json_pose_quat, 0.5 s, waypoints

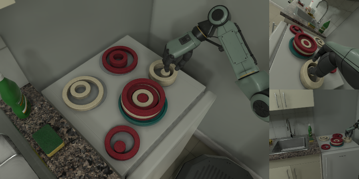R 554 -98 955, 8 7 -99, 61 79 10, 14, tips 19 33 149, 20 79 151, 8 52 89, -13 48 80. Base. Camera 358 485 1614, 32 -49 -81, -81 -59 3
{"arm": {"position": [0.554, -0.098, 0.955], "rotation": [0.026, 0.322, 0.945, 0.046], "gripper": 0.014, "thumb": [0.019, 0.033, 0.149], "index": [0.020, 0.079, 0.151], "middle": [0.008, 0.052, 0.089], "ring": [-0.013, 0.048, 0.080]}, "base": [0.000, 0.000, 0.000]}

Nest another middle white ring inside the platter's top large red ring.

{"arm": {"position": [0.574, -0.165, 0.927], "rotation": [-0.001, 0.238, 0.971, 0.004], "gripper": 0.013, "index": [0.020, 0.079, 0.150], "middle": [0.008, 0.052, 0.090], "ring": [-0.013, 0.049, 0.079]}}
